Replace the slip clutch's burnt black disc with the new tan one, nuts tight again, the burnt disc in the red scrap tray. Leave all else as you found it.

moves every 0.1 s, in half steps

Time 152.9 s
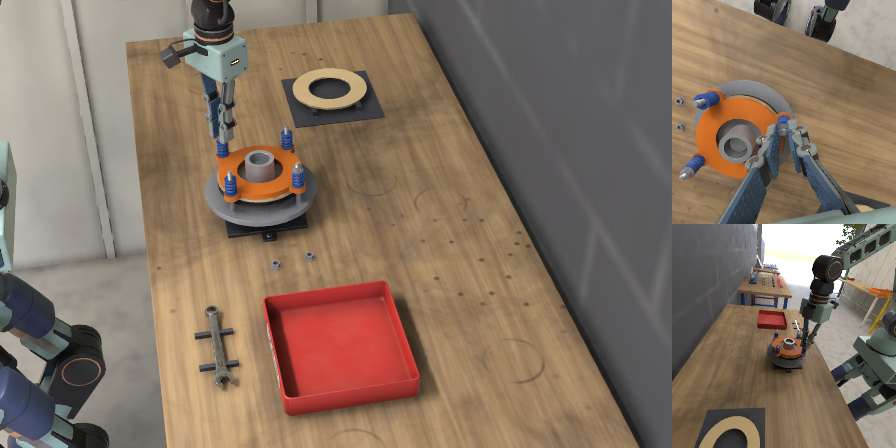C539 R446769654500600500423500564012e377662617

R500498500502388500500
R500498500502384498500e508504476
R500498500502384500500
R500498500502382500500
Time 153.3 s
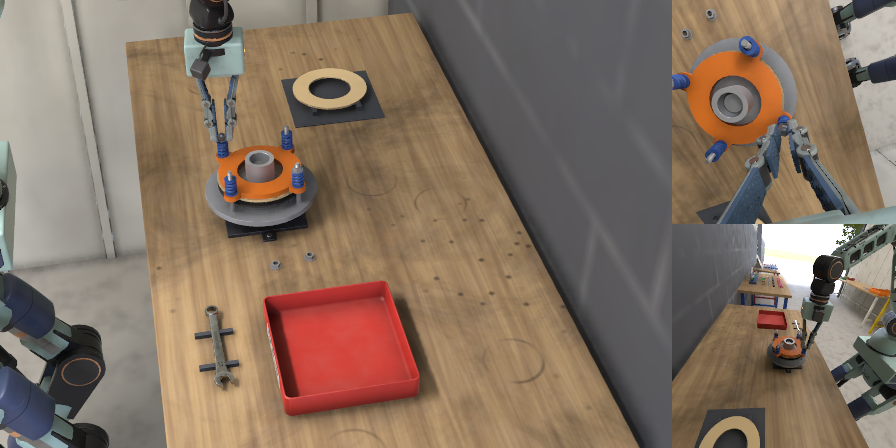C539 R446769654500600500402500483012e378663612

R500498500502382500500
R500498500500384500500e515512469
R500498500500382500500
R500498500502384500500
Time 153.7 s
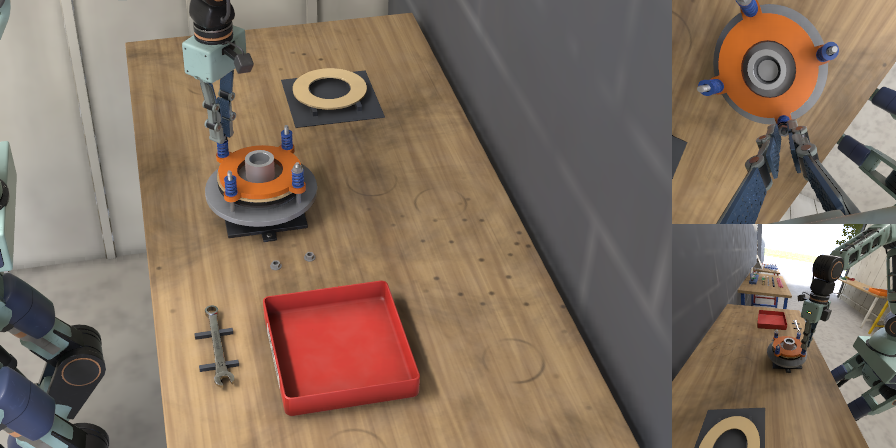C539 R446769654500600499453499412012e381666606

R500498500502384500500e519518460
R500498500502382500500
R500496502502382500500e525526455
R500496502502382500500
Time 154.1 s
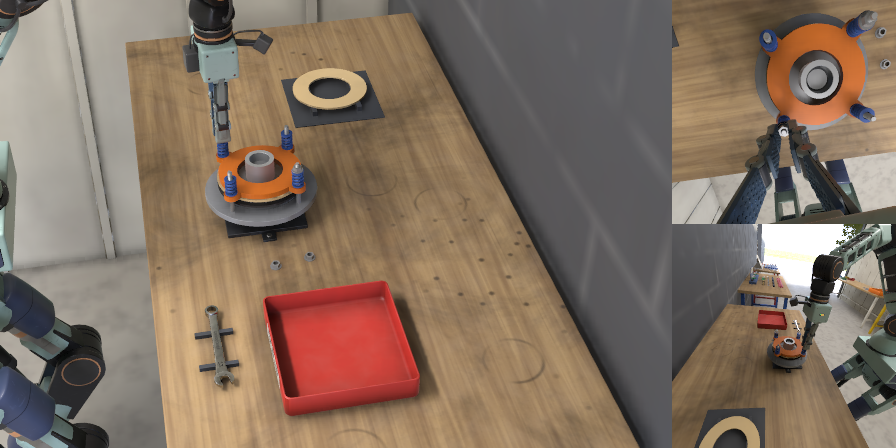C539 R446769654500600500539500408013e386670597

R500498502502382500500e529534456
R500498502502384500500
R500498502502384500500e531542456
R500498502502382500500
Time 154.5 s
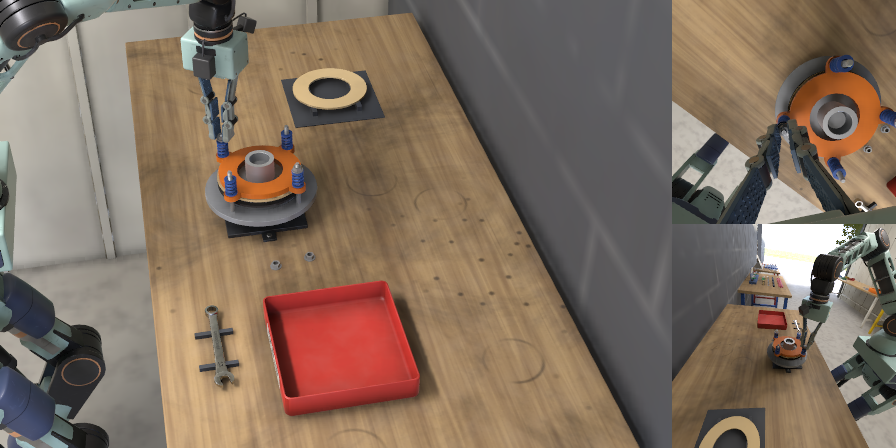C539 R446769654500600499596500472013e393678588

R500498502502382500500e531548460
R500498502502384498500
R500498502502384500500
R500498502502384500500e532552472
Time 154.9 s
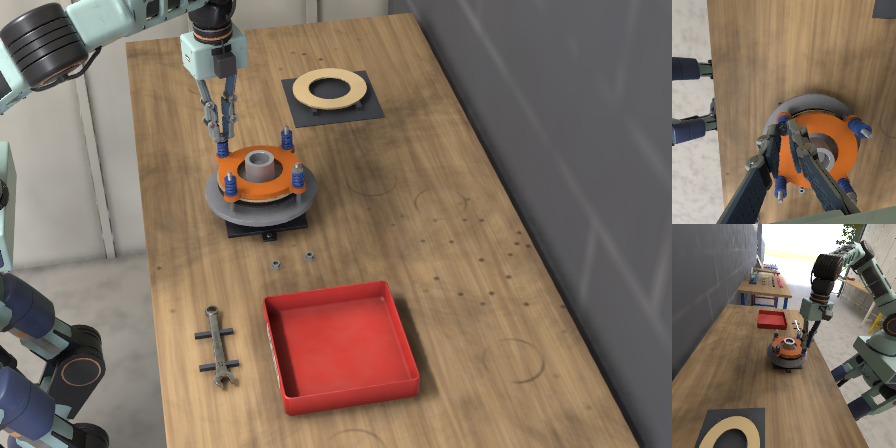C539 R446769654500600499582500557013e399688581

R500498502502382500500
R500498502502390500510e527550479
R500498502502434500509
R500498502502476500500
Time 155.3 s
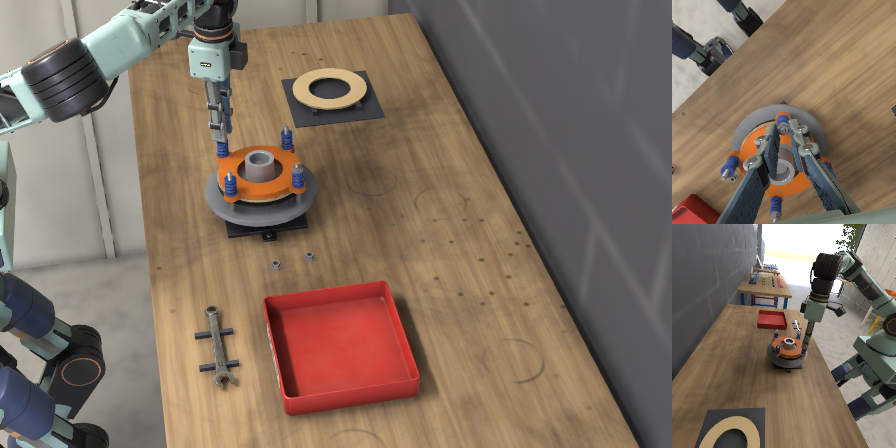C539 R446769654500600500522500597020e405698577

hold
R498502500
hold
hold
hold
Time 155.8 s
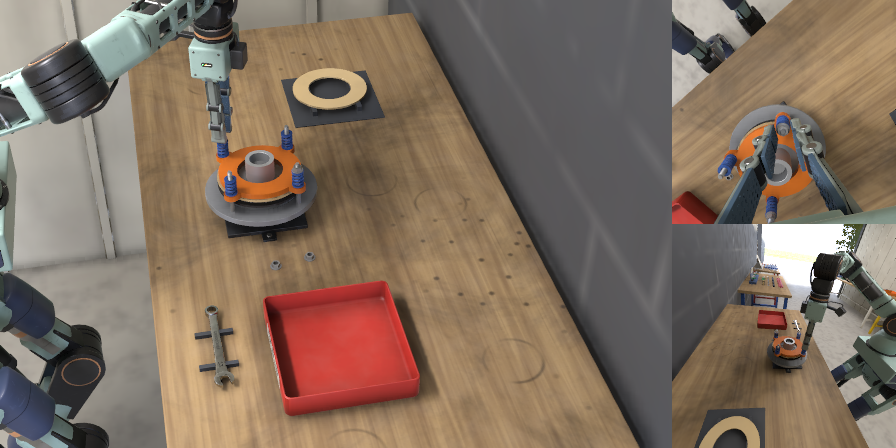C539 R446769654500600500520500598022e405698577

R500500500500550500500
R500500500498600500500e476458516
R498500500498616502500
R500500500500616502500
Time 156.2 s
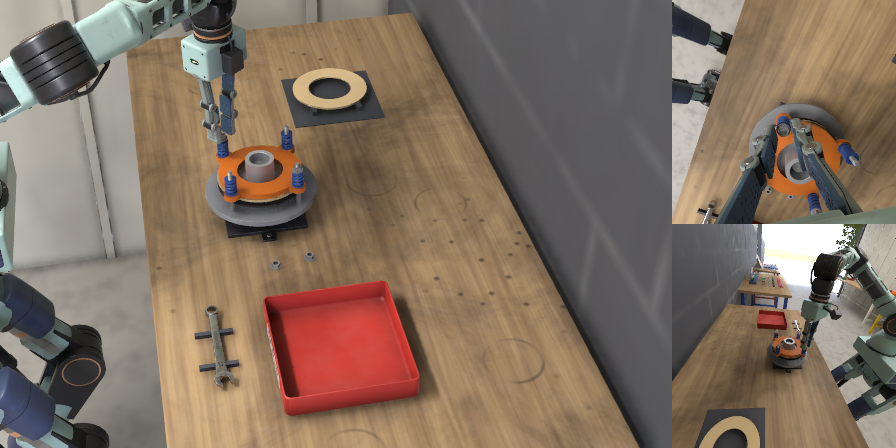C539 R446769654500600500571500570022e401691580

R500498500500618500500e470450526
R500500500500616500500
R500502500500618502500
R500500498500618502500e470458536
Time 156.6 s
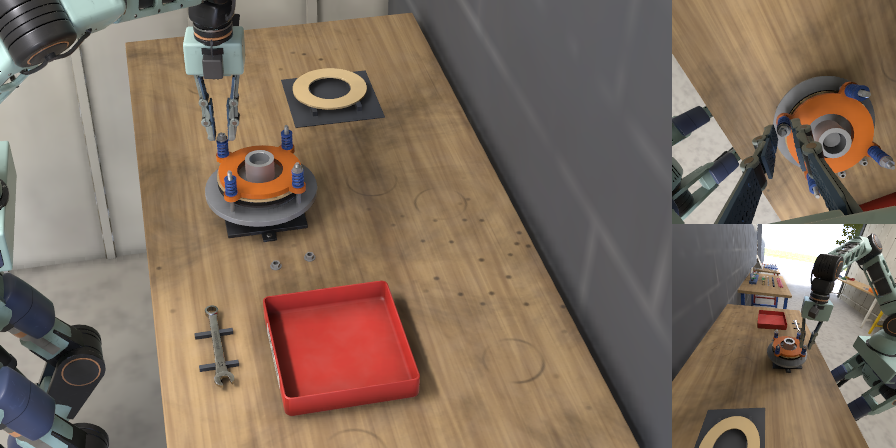C539 R446769654500600500599500488022e394680586

R500498500498616502500
R500500500498616502500
R500500500498618500500e471466542
R500500498500616500500
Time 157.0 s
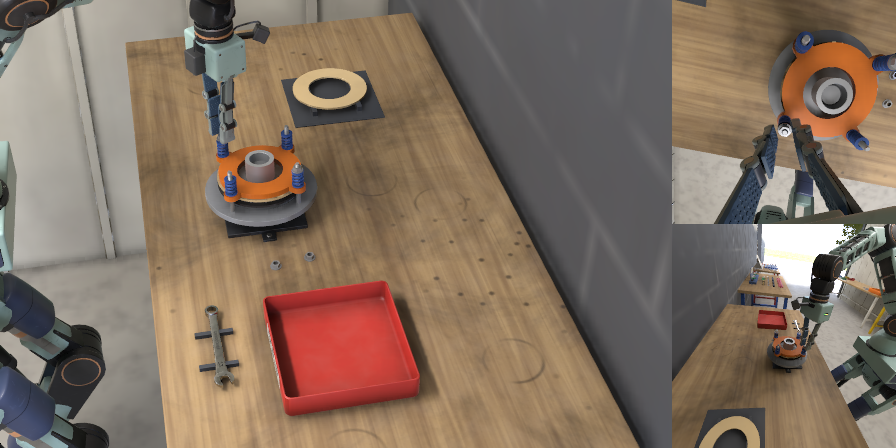C539 R446769654500600500552500415022e387672596

R500500500500616500500
R500500500498616500500e478478538
R500500500498616500500
R502500498500616500500
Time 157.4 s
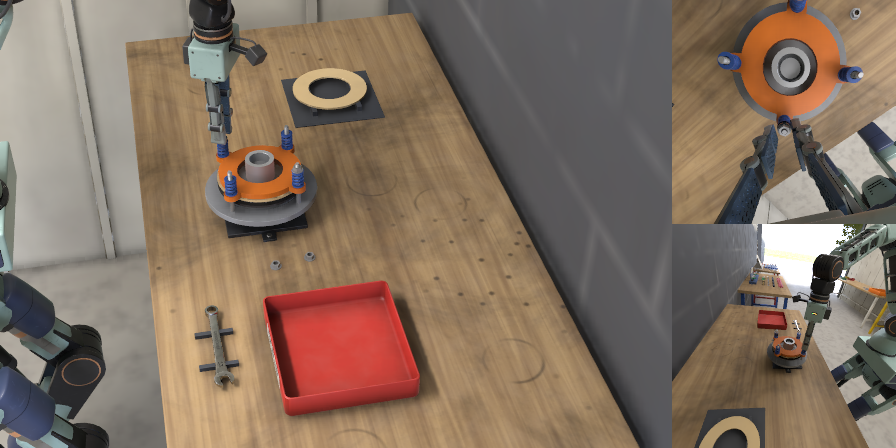C539 R446769654500600500467500406022e382666605

R500500500500616500500e483486531
R500500500500618500500
R500500500500616502500
R498500500498618502500e490492524
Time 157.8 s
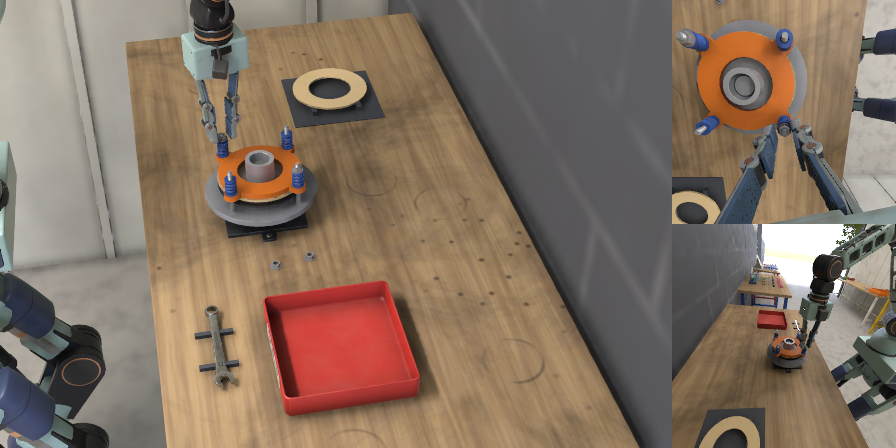C539 R446769654500600501406500466022e378664612

R500500500498618500500
R500500500498618500500
R500500500498616500500e493496518
R502500500498608500500
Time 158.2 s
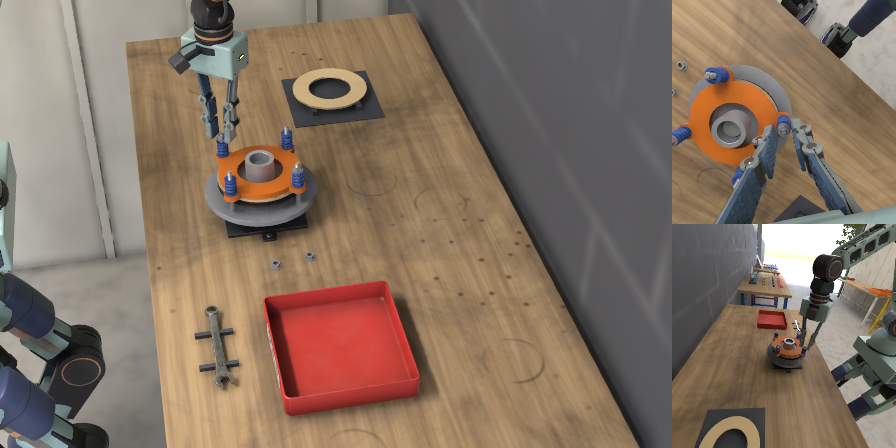C539 R446769654500600500415500553022e377662616

R500500498500566500500
R498500500500524500487
hold
hold
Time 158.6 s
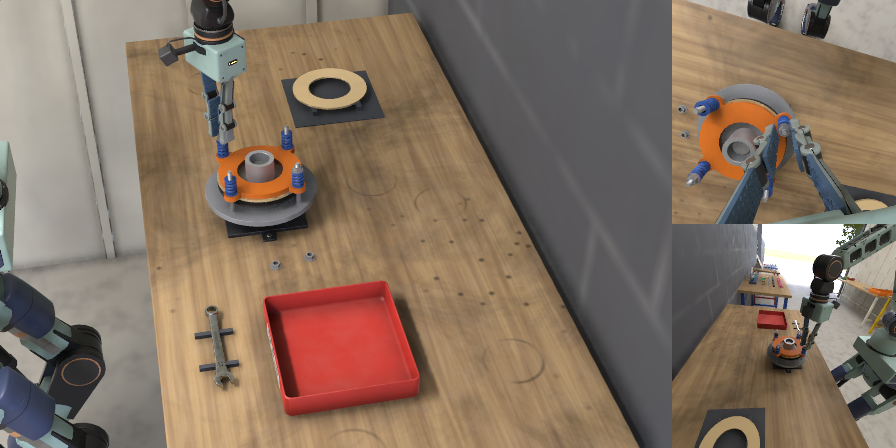C539 R446769654500600500435500576014e376662618

hold
R502500500500492498500
R502500500500454498500
R502500500500412500495
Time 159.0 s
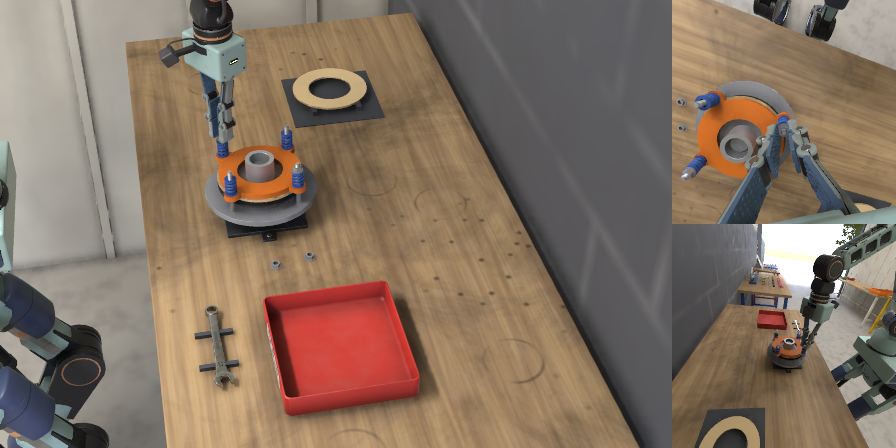C539 R446769654500600500424500565013e376662617

R502500500502394500504e510506478
R500500500502392500500
R500500500502390500500
R500500502500390500500e512508476
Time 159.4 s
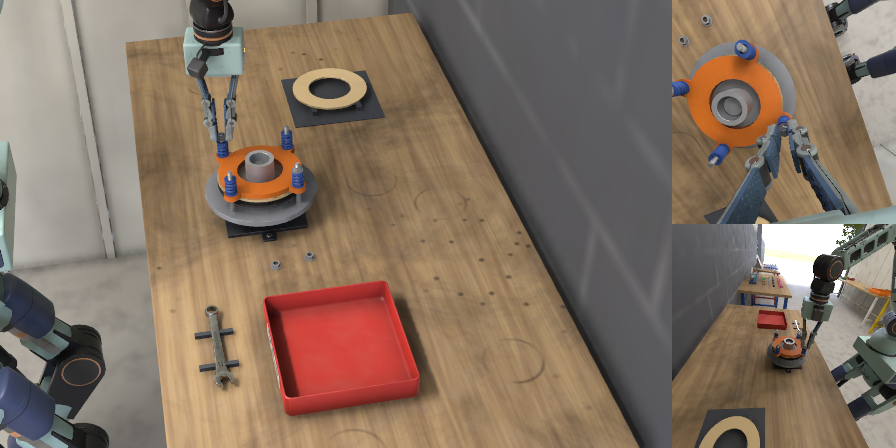C539 R446769654500600500401500489012e378663613

R500498502502390500500
R500498502502392500500
R500498502502392500500e515510471
R500498502502390500500
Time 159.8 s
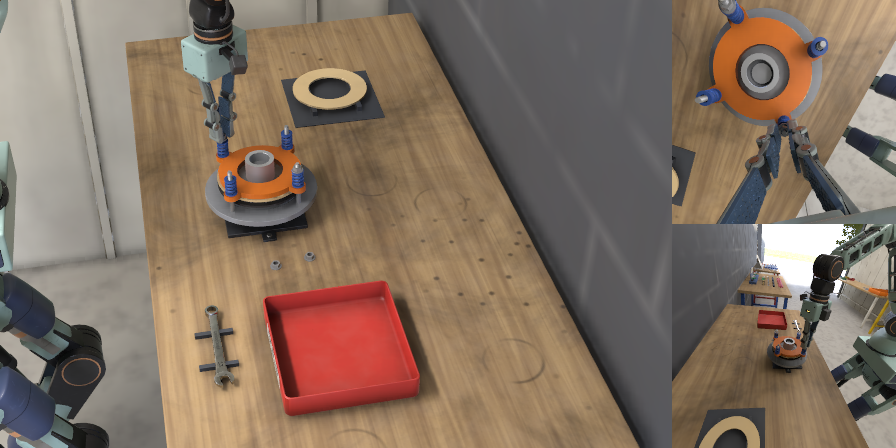C539 R446769654500600500441500419012e380665607

R500498500502390500500e518516464
R500498502502392500500
R500498502502392500500e522522462
R500498502502390500500
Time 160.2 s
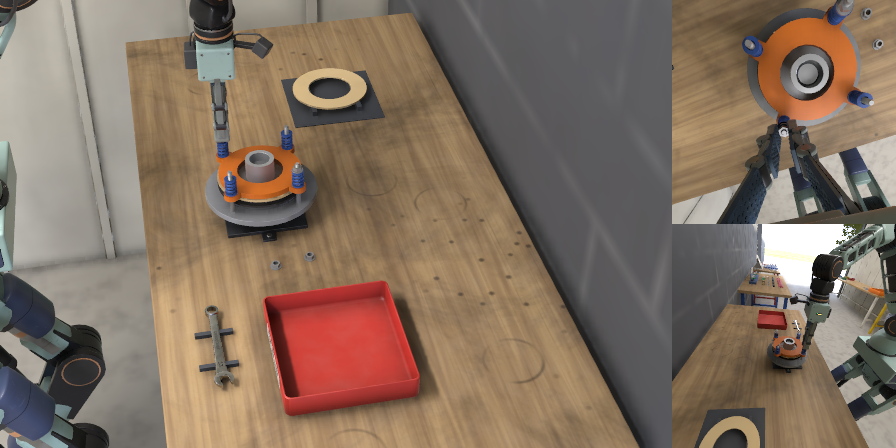C539 R446769654500600500520500402012e385669599

R500498500502390500500e525528459
R500498500502390498500
R500498500502392498500e527534459
R500498502500390500500
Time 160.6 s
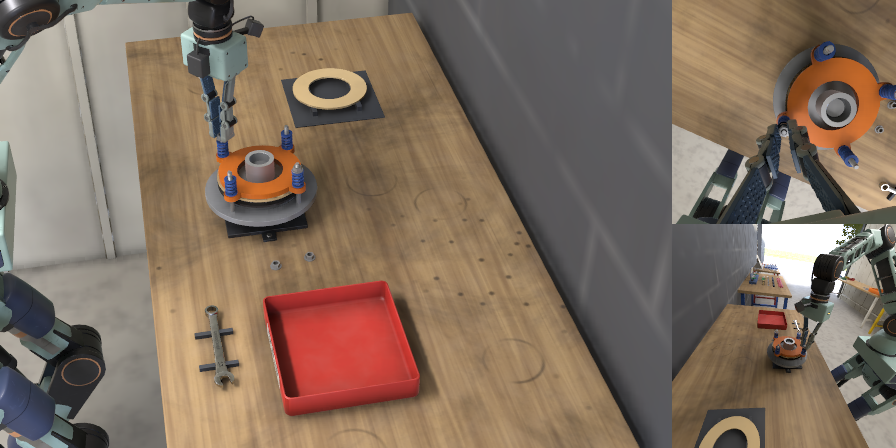C539 R446769654500600500586500449013e390675591

R500498502500390500500e532542462
R500498500502390500500
R500500500502390500500
R500500500500392498500e529546470
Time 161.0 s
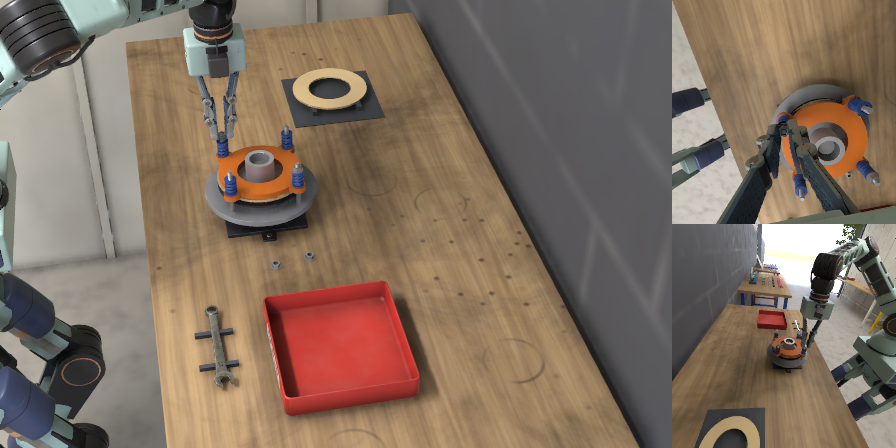C539 R446768654499600500595500530012e397684583

R500500500500392498500
R500500500502398500500
R500500502502438500500
hold
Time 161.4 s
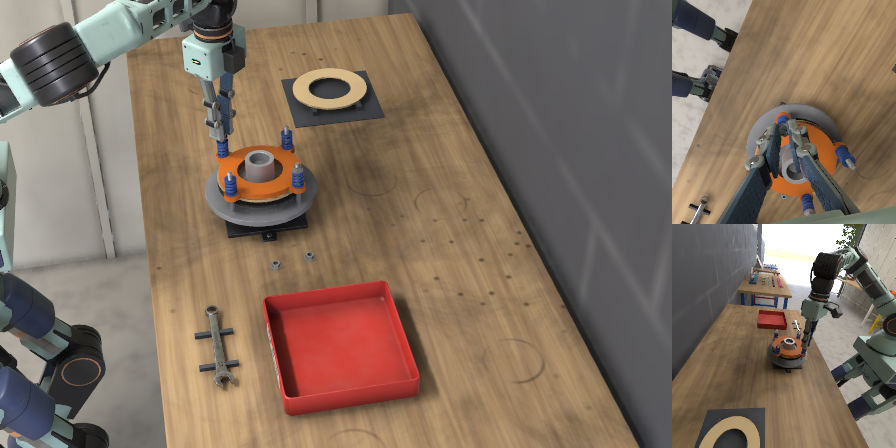C539 R446768654500600500555500583012e401693578

hold
R500500502500500500500
hold
R500498502500500500490
R500488500
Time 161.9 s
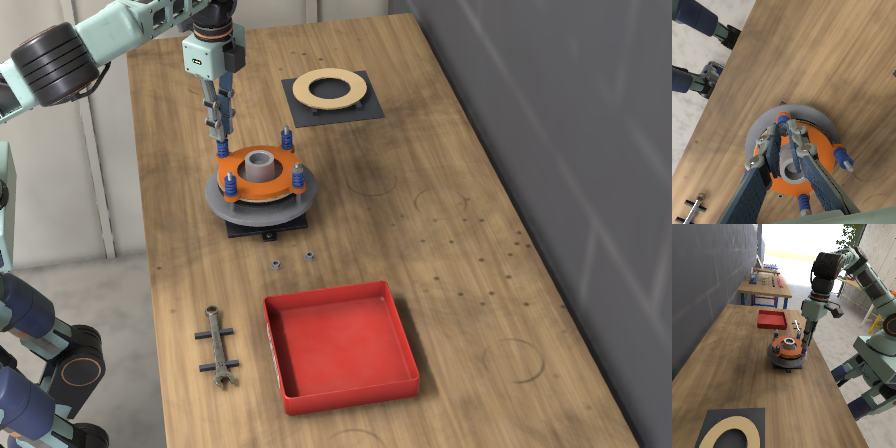C539 R446768654500600500554500584012e402693579

R500478500
R500476500e498496500
R506480497500506500500e498498500
R531484480500530500500e496494503
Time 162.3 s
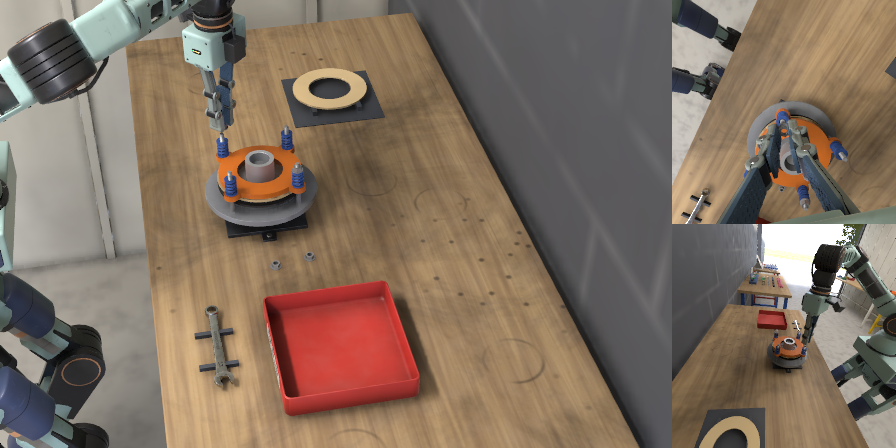C539 R447763653500600500558500581012e401692579

R556488462500556500500e495490505
R576496448500576500500e499492508
R587500442498586500500e505496515
R591500439498590500500e512500520
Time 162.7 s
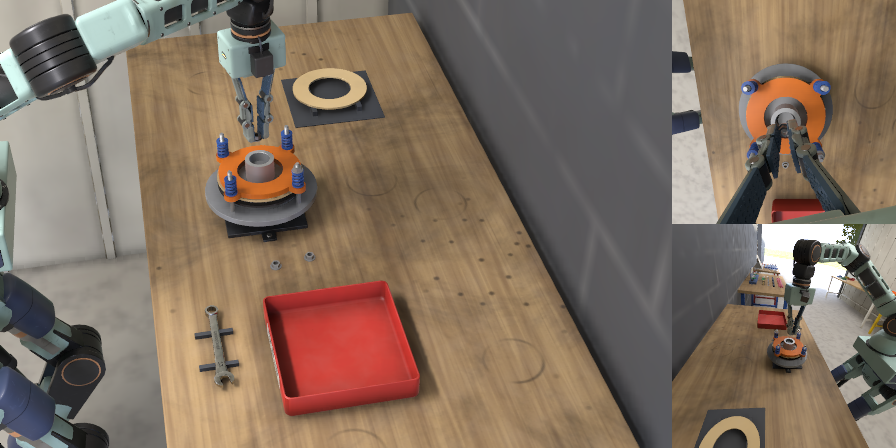C539 R464762642499600500594501535012e401690581

R593500439498592498500e518506521
R593500439498592498500e522510522
R589502442498590498500e529516527
R584508445498590498500e532524529
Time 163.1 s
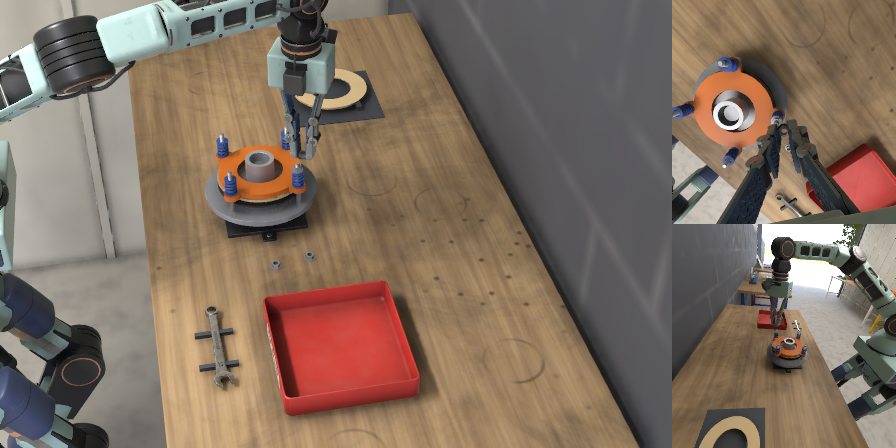C539 R484762628499600500594501466012e407693586

R576520448498590498500
R556544462498588498500
R535570478500586498500
R515592493500582498500e513524494
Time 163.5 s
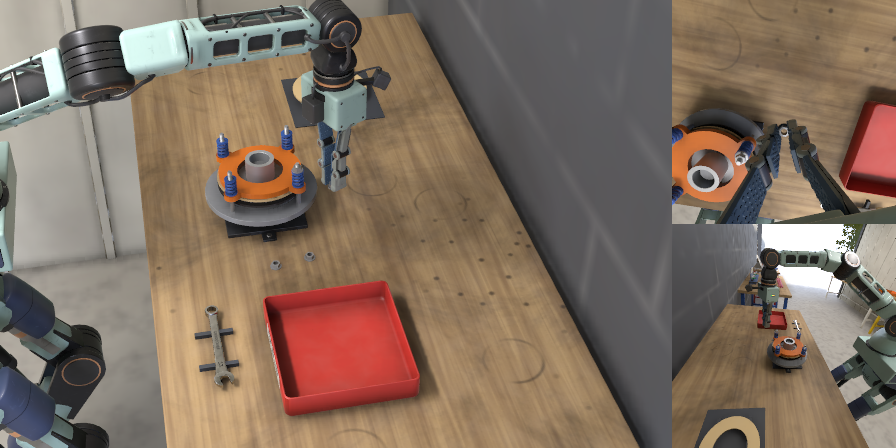C539 R495773621500600500553500415012e413699590

R504606499500582500500e513526492
R498604500500576500500e511522494
R496592503500566500500e512520498
R498566500500540500500e510518498
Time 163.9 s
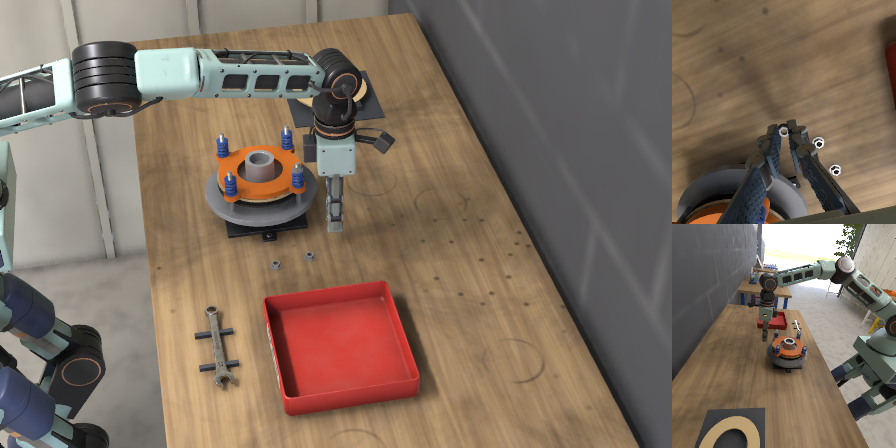C539 R495795621500600500503500400012e416705589

R500540502
R500520500
R498510500
R500506500
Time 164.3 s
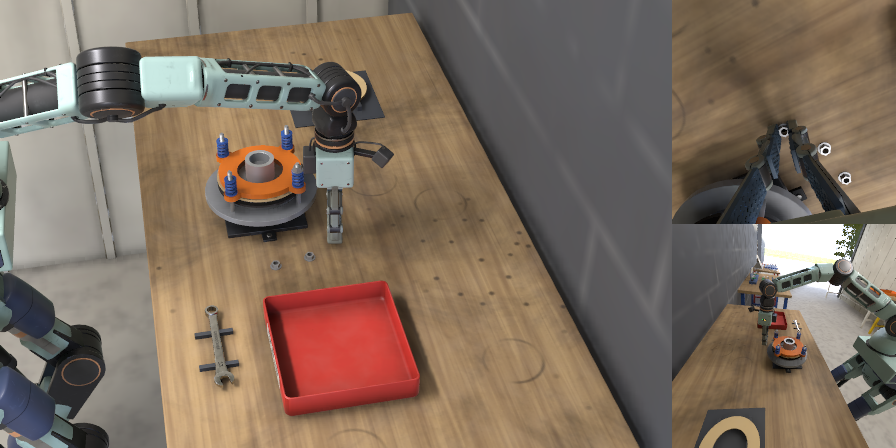C539 R495799621500600500501500400012e417707589

R500502500500500500513
hold
hold
hold
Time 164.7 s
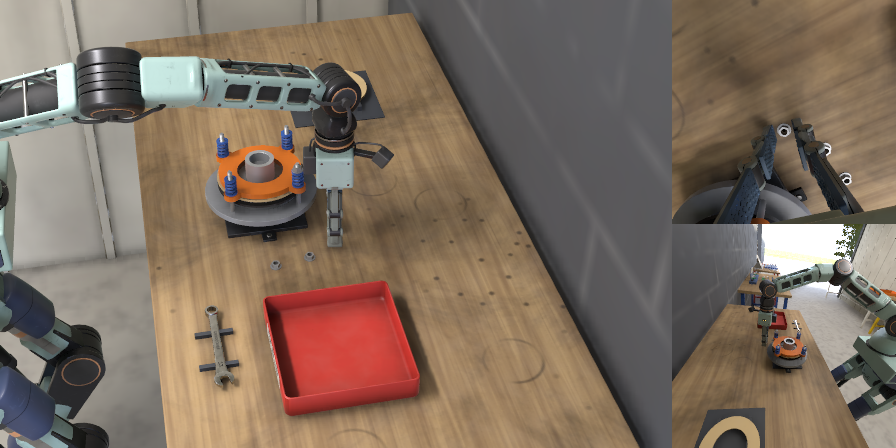C539 R495799621500600500501500400025e417707589

hold
hold
R500480500
R500454500
R502420498
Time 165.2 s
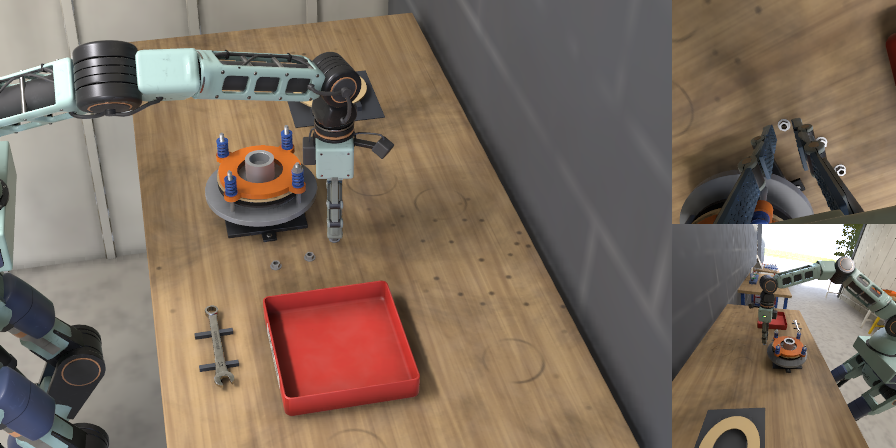C539 R495792621500600500501500400025e416705590

R502394500e483466509
R500384500e484466513
R498392500498504500500e485468519
R491418508498524500500
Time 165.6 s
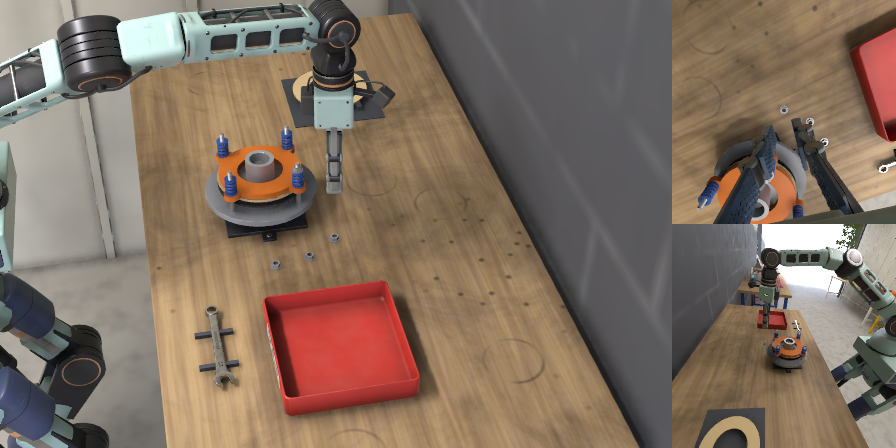C539 R494768621501600500498500400025e412697592

R484446511500548502500
R478468514500574502500
R475484517500590500500
R471492521498598500500e476466512
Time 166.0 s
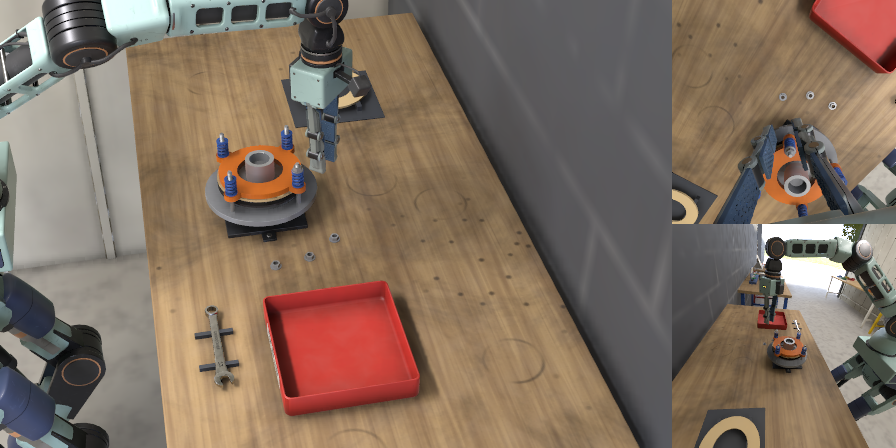C539 R489762625501600500443500418025e407689596

R469496520500600502500
R469500520500600502500
R469502520500598500500
R473504519500598500500e477472518
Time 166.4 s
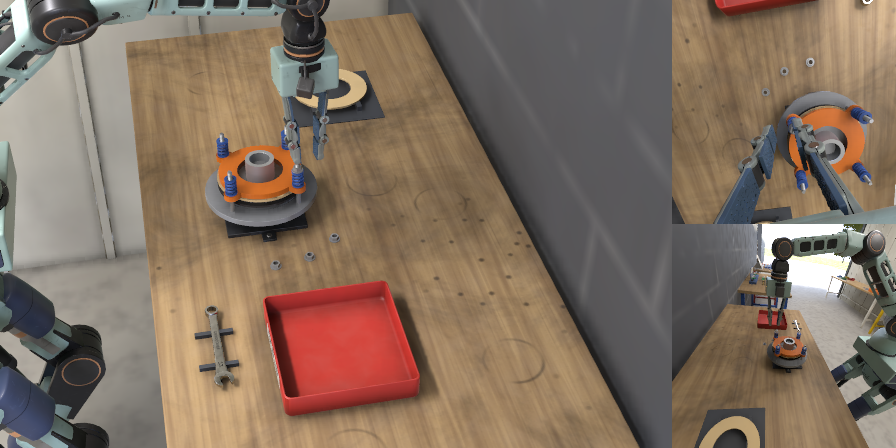C539 R483762629501600500402501479025e401681600

R476510516500594502500e483478517
R484524511500560502500e492488512
R489532506500522500500e498498502
R494532503
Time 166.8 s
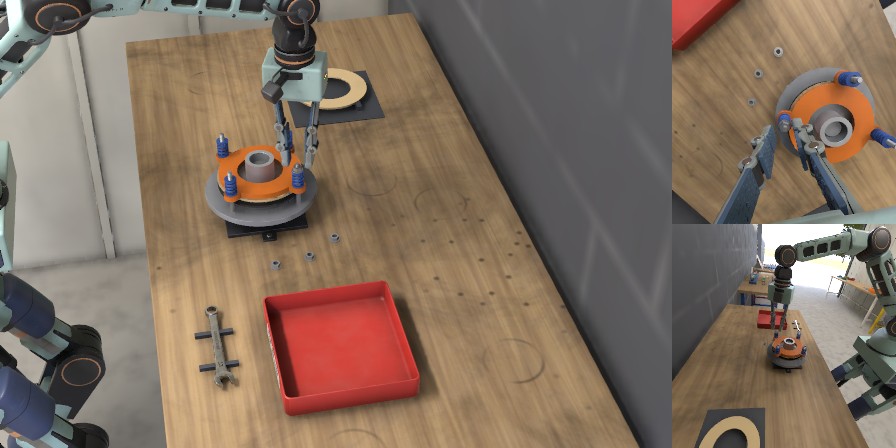C539 R479767631500600500401500517025e399678603

R498524500500500500500
hold
R500504500500500500484
R500500500
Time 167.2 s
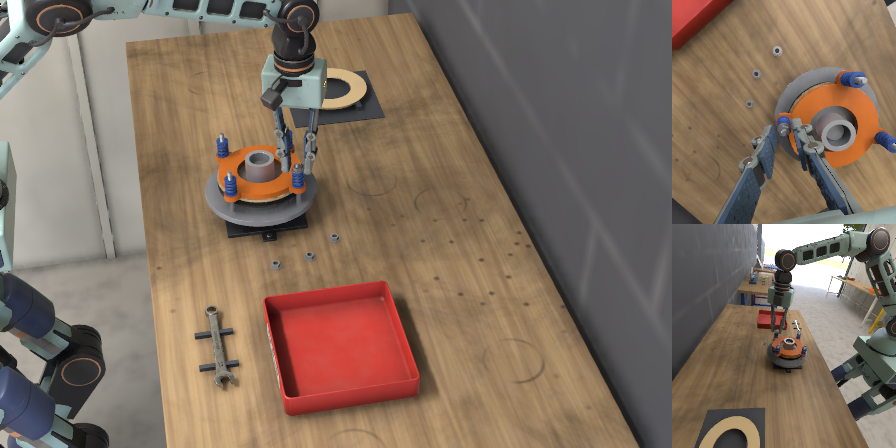C539 R479770631500600500401500517020e400679602

hold
hold
R500500500500500500495
hold
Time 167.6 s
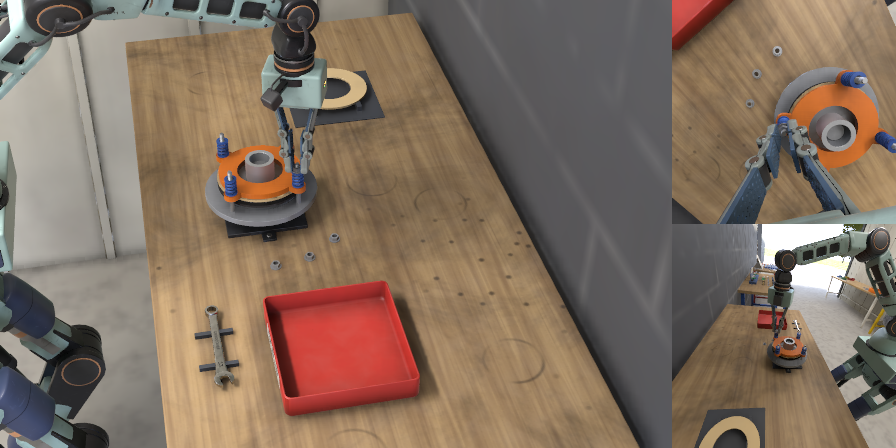C539 R479770631500600500401500517012e400679602

hold
R500500500500500500504
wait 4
R500498500500450500500
R500498502500400500500e508514474
R500498502502384500500
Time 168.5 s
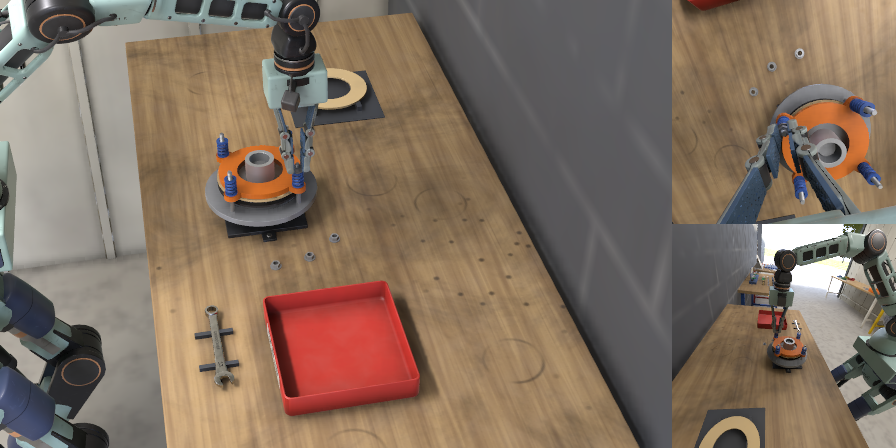C539 R479770631500600499405500469012e400680600

R500498502502386500500
R500498502502384500500e509520470
R500498502502384500500
R500498502502384500500
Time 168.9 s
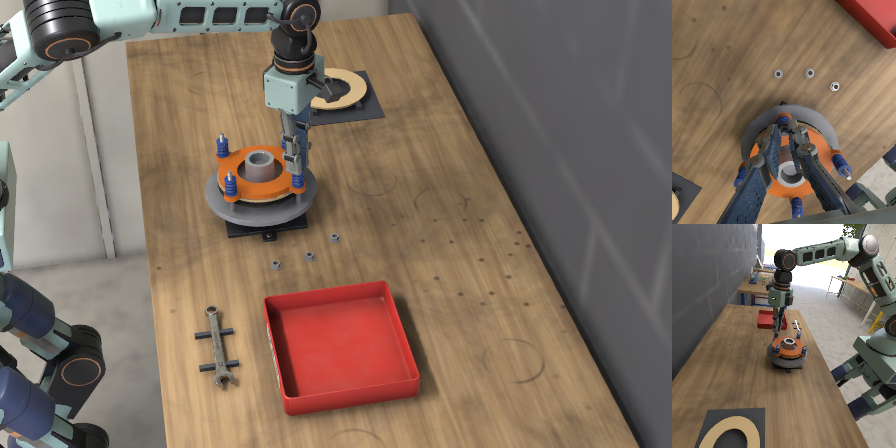C539 R479770631500600500464500407012e402684594

R500498502502384500500e511524470
R500498502502384500500
R500498502502384500500e511528472
R500498502502382500500
